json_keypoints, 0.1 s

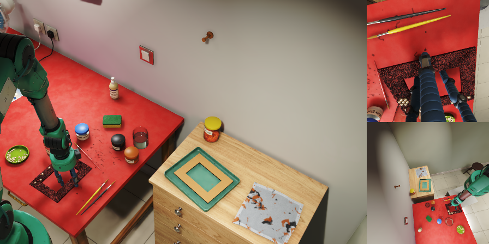R 479 133 81, 1 0 -100, -92 -39 -1, 56. Camera -252 -751 1660, 61 28 -74, 46 -89 3
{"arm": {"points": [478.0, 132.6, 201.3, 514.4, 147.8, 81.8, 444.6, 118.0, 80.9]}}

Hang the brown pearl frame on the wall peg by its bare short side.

{"arm": {"points": [481.5, 126.5, 251.2, 517.0, 143.4, 133.1, 458.5, 112.2, 129.7]}}
